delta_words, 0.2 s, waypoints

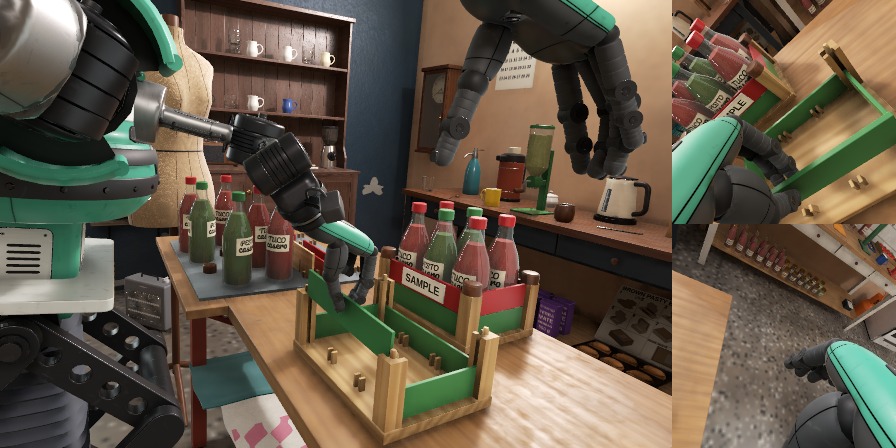R 141 9 338, -1 100 1, 99 1 10, 96, tips 15 -12 123, 21 106 124, 4 106 125, -13 107 122, -28 104 102. L 28 233 578, -2 100 10, -86 4 -51, 2, tips 15 -38 124, 24 -54 125, 7 -55 125, -10 -43 56, -22 -42 51. Base. Camera 368, 1 21 98, 100 -6 0

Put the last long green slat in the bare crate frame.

R right 0t500500500i500500500m500500500r500500500 L down 5 tipnear 1 close 2t502489497i499505498m499504498r500500500l500500500 B500500500
